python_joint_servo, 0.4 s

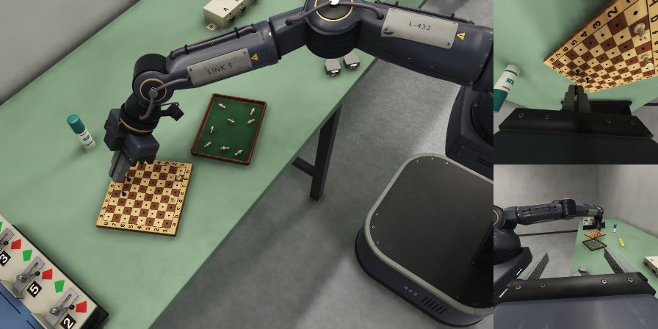R joints 15 45 3 100 60 79 38, 454 -62 215, -9 99 -7, 100 8 -2, 110. L joints 14 84 -93 36 59 49 32, 624 656 53, 17 57 -81, -96 27 -2, 5. Torso joints 524. Camera 134 809 755, 36 -39 -85, -79 -61 -5
right.servo_j([0.263, 0.779, 0.056, 1.737, 1.049, 1.380, 0.665])
right.gripper.move(0.110)
left.servo_j([0.247, 1.461, -1.629, 0.631, 1.025, 0.850, 0.557])
left.gripper.move(0.005)
torso.move(0.524)

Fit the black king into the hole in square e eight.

left.servo_j([0.247, 1.481, -1.621, 0.645, 1.028, 0.816, 0.568])
left.gripper.move(0.003)
